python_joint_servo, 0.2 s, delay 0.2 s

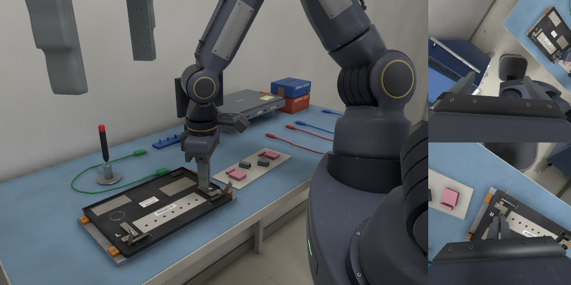R joints -25 40 -17 116 -18 31 28, 398 -131 53, 0 0 -100, 2 100 0, 5. L joints -8 0 5 89 -20 95 12, 366 255 391, 0 0 -100, 0 -100 0, 110. Torso joints 570. Base. Camera 230 501 435, 20 -89 -40, -98 -21 -2
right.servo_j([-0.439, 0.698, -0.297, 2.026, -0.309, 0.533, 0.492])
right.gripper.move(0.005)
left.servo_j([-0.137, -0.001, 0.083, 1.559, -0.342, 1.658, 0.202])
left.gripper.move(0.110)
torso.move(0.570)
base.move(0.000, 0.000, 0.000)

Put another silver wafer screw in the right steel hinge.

right.servo_j([-0.430, 0.727, -0.298, 2.025, -0.311, 0.505, 0.494])
right.gripper.move(0.000)
